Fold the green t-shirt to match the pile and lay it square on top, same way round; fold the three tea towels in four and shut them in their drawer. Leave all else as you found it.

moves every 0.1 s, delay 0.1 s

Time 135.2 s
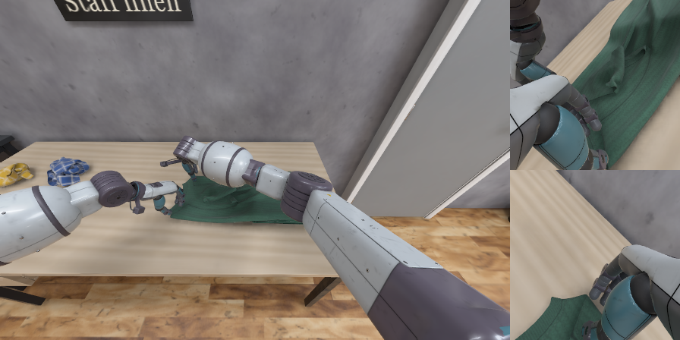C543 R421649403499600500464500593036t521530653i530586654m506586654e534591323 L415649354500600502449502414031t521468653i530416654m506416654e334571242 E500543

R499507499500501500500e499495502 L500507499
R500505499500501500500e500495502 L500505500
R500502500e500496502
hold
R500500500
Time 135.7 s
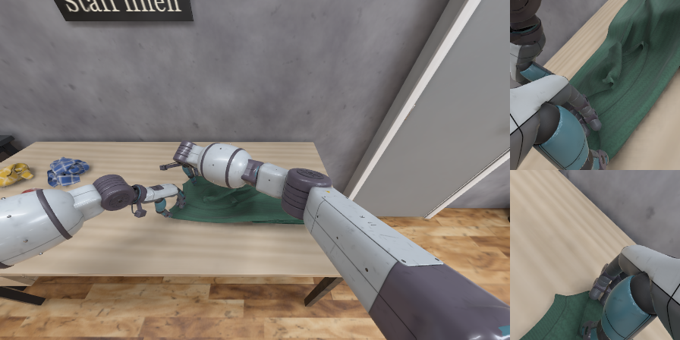C543 R421652402500600500466500594036t521530653i530586654m506586654e533589323 L415652354500600501449501414032t521468653i530415654m506416654e334571242 E500543

hold
R500501500 L500501500
R500505500 L500505500
R500509500 L500509500
R500512500 L500511500
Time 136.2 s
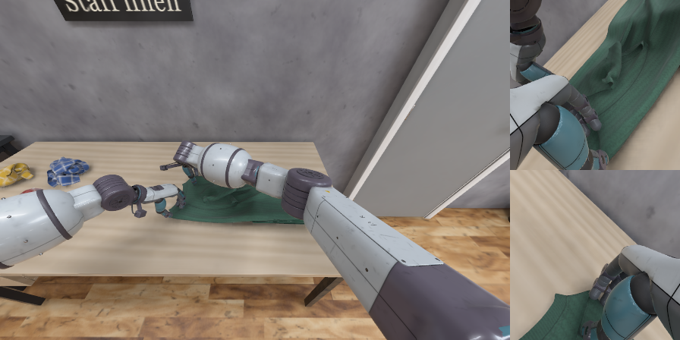C543 R421653402500600500466500594036t521530653i530586654m506586654e533590323 L415653354500600502449502414032t521468653i530415654m506416654e334572242 E500543

R500511500 L500511500
R500509499 L500508500
R500508499 L500506500
R500506500i500500501 L499506501
L499505501499500500500
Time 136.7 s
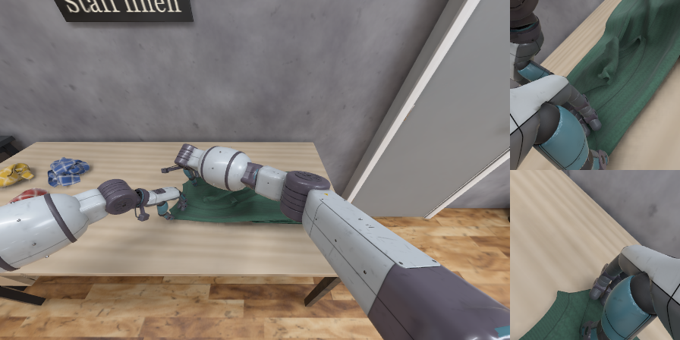C542 R420655403499600501466499594036t521530653i530586654m506586654e532591323 L415656355501600502449502414032t521468653i530416654m506416654e334574243 E500543

Rm500501501 L499504500
R500505500 Li500499501
hold
Rt500502500i500498500m500499501 Lt500499500m500501500
R500505499t501505499i500496499m500499500 L500504501t501495500i500502500
R501505499t501516497i500488497m500496499 Lt502483496i500510497m500505498
R501505499t503528491i500481494m500491497 L500504501t503470490i500519494m500510496
